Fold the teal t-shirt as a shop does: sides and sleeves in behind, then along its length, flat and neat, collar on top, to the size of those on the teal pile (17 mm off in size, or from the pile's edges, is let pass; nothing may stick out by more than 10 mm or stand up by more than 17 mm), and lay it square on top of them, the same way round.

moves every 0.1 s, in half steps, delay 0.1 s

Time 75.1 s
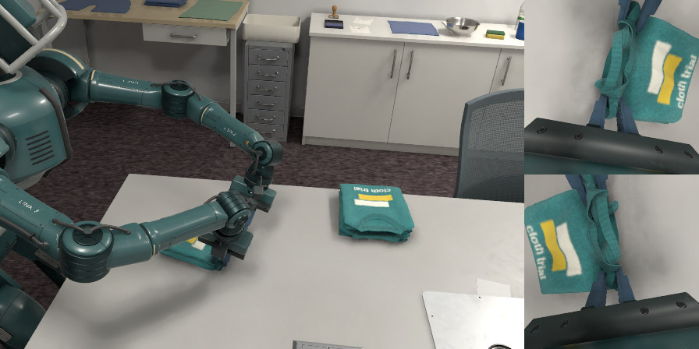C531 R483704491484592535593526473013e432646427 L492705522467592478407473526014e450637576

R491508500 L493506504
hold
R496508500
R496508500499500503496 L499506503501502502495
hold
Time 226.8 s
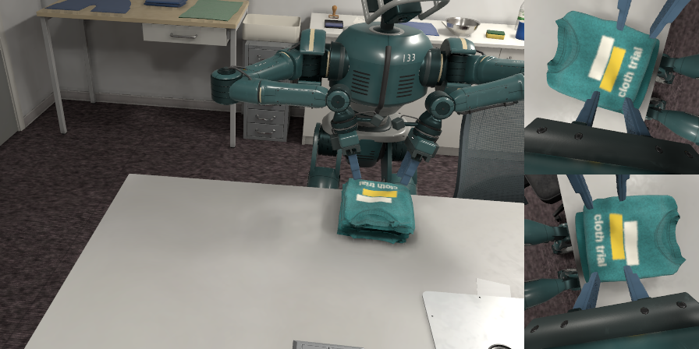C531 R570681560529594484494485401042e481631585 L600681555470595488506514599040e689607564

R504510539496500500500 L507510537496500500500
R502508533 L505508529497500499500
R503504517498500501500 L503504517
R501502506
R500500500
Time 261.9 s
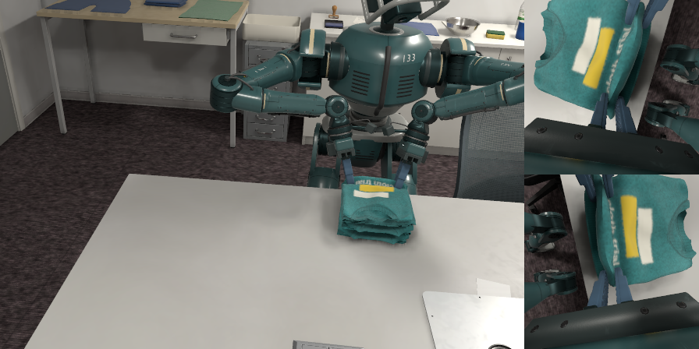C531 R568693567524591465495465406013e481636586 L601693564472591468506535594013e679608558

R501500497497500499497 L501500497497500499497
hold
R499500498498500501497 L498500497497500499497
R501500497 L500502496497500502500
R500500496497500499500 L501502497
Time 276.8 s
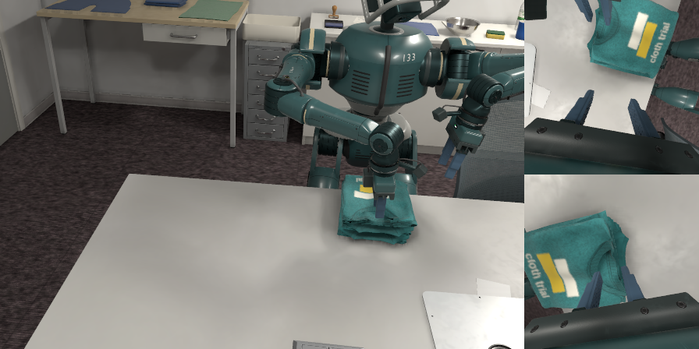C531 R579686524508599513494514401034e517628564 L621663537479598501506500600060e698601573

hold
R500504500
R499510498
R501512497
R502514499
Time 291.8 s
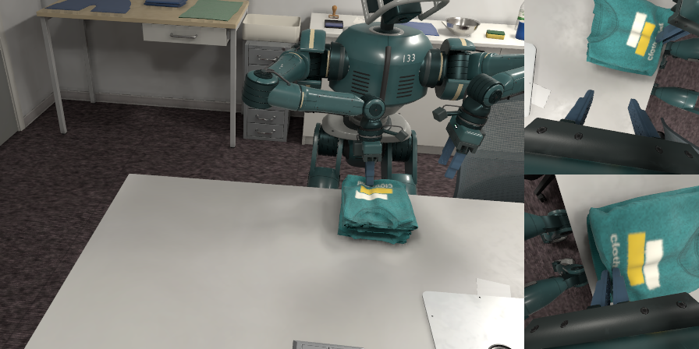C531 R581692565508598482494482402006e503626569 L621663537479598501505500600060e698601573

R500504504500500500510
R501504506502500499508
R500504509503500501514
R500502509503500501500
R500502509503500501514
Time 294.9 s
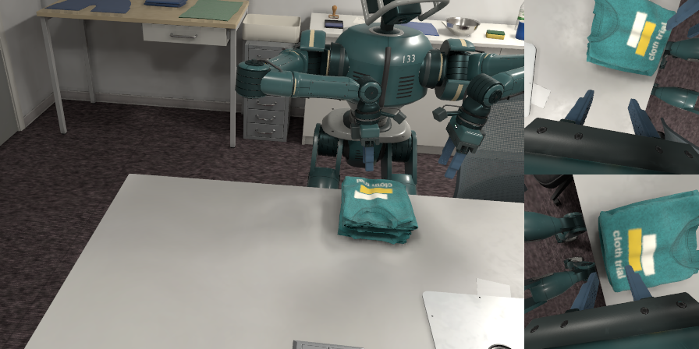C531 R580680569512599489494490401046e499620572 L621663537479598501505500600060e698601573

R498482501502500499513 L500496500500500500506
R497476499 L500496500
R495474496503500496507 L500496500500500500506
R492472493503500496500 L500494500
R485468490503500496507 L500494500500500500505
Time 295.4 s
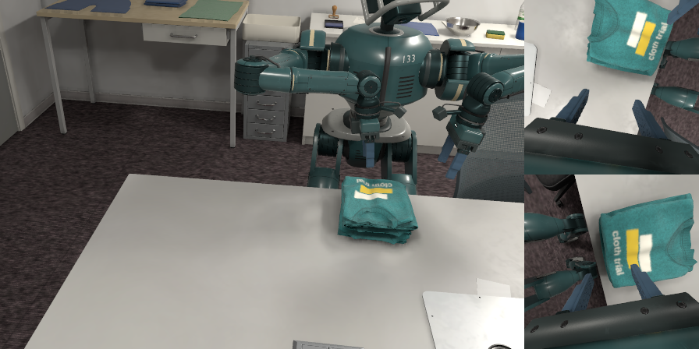C531 R579674568514599491494491401067e496618574 L621662537479598501505500600077e698601573

R481468487503500498500 L500494500
R478470485503500498507 L500494500502500499506
R470470480503500496500 L500494500
R464472477504500495507e467490528 L500494500500500500505
R459476472e467492528 L500494500
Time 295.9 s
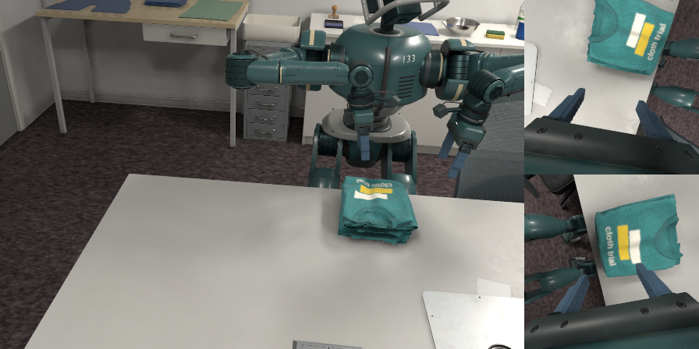C531 R572665564517598494494494400085e488616580 L621660537480598501505500600092e698600573

R458478471503500498508 L500494500500500500506
R455482468503500498500 L500496500
R452484467503500496507 L500494500500500500505
R453488469503500496500 L500494500
R456490470503500498507 L500494500500500500506
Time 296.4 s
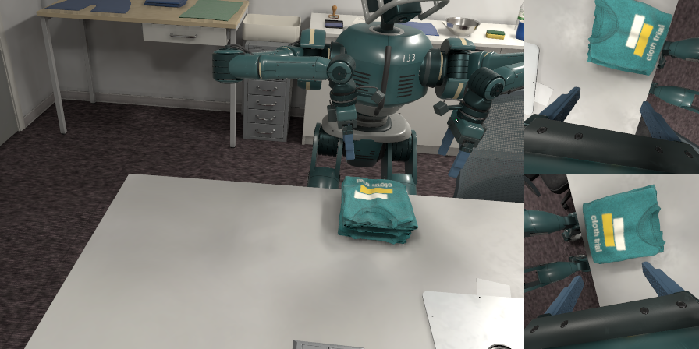C531 R559660556520598497494498400103e480617587 L621659537479598501505500600104e698599573

R459492472502500499500
R466494476502500499500 L500498500
R479496487
R493498495500500500500
hold
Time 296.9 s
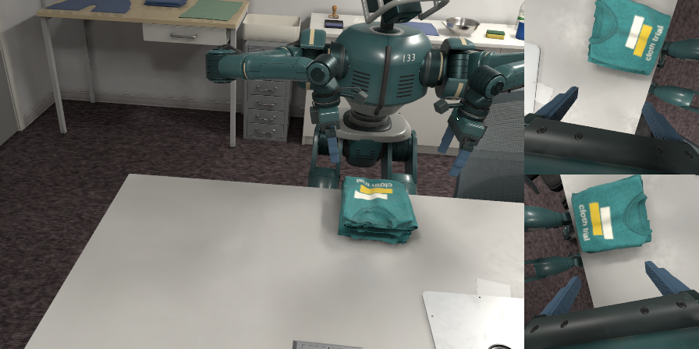C531 R551658550521598499494500400110e477618590 L621658537479598501505500600110e698599573

hold
hold
hold
hold
hold
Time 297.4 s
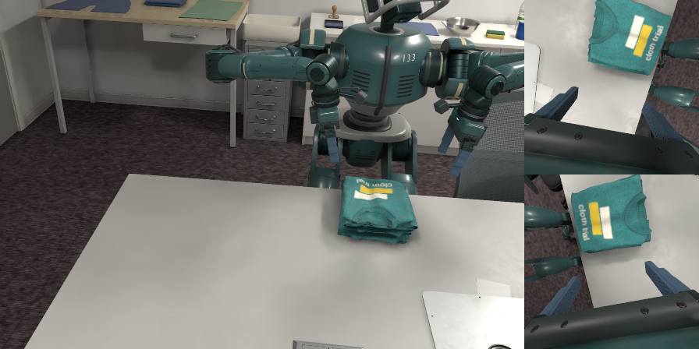C531 R551658550521598499494500400110e477618590 L621658537479598501505500600110e698599573

hold
hold
hold
hold
hold
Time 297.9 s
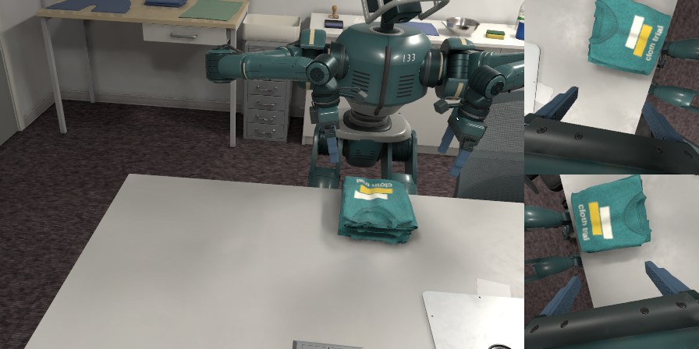C531 R551658550521598499494500400110e477618590 L621658537479598501505500600110e698599573

done
